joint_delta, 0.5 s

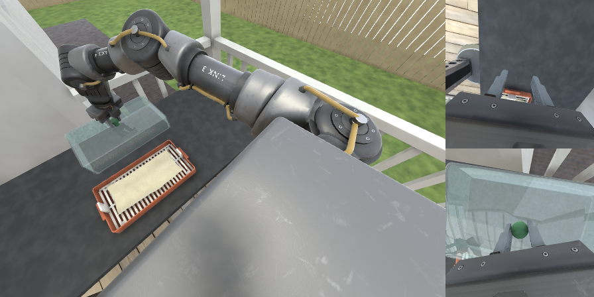R joints 99 -3 -124 48 -51 18 -50, 737 -57 140, 32 12 -94, 35 -94 0, 31. L joints 121 44 -127 108 -70 17 55, 500 360 202, 0 0 -100, 100 -7 0, 50. Torso joints 734. Base. Camera 98 -51 615, 36 -39 -84, -73 -68 0

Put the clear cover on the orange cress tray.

R528502508508481515500469 B500500500
